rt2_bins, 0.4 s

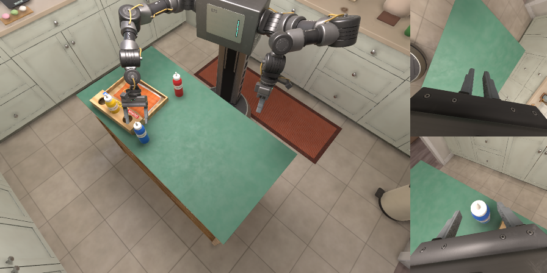R 797 -143 170, 61 34 -71, 48 -88 0, 80. L 517 363 258, 42 9 -90, 91 1 42, 20. Base. Camera 1149 404 1093, -41 -21 -89, -46 89 1

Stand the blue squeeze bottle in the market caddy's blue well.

0 142 135 90 128 127 128 90 128 128 128 128 128 128 208 128 128 128
